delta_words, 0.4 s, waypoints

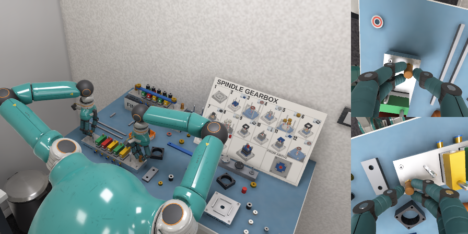R -86 956 933, 0 100 1, -73 -1 68, 10, tips 0 -17 145, 12 11 146, -12 9 146. L -330 956 1081, 1 100 0, 39 0 92, 9, tips 0 14 146, 12 -13 147, -12 -13 147. Base. Camera 1014, 4 62 79, 100 -7 0

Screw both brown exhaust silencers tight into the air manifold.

R right 1 near 1 cw 7 close 4t500502500i500497500m500497499 L right 2 cw 7 close 9t500494498i500504499m500505499
